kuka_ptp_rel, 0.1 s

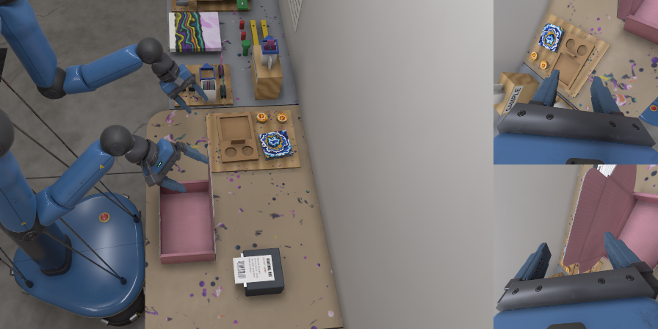R joints -20 -12 141 -24 -84 -96, 464 -172 313, 75 -15 -64, -64 -38 -66, 94. L joints -4 -3 121 14 -84 110, 514 131 222, 53 -27 -80, -84 -29 -45, 56. Torso joints 804. Base. Camera 423 -766 1372, 16 49 -86, 98 -19 7

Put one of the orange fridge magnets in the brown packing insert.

R: PTP_REL {A1 -1.25, A2 -1.84, A3 -0.99, A4 -1.26, A5 0.55, A6 -8.75}
L: PTP_REL {A1 0.12, A2 -0.71, A3 0.67, A4 0.07, A5 1.20, A6 9.91}
